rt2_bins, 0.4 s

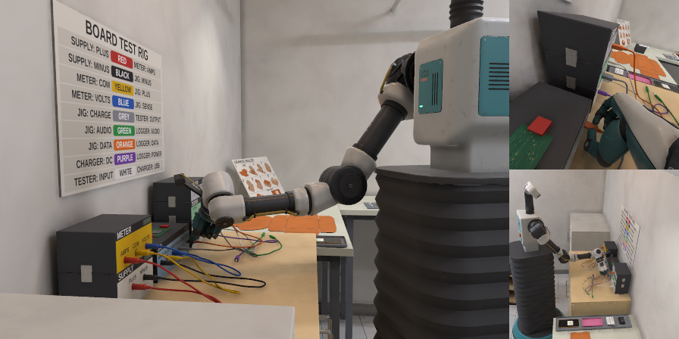R 568 -317 903, 40 -17 -90, -31 -95 4, 2, tips 20 34 107, 18 57 108, 6 45 63, -10 43 56, -22 42 51. Base. Camera 604 843 1198, -18 -98 -8, -98 18 -1

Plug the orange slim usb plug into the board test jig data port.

0 128 127 129 130 136 128 255 127 129 129 128 128 128 128 128 128 128 128 128 128 128 128 128 128 128
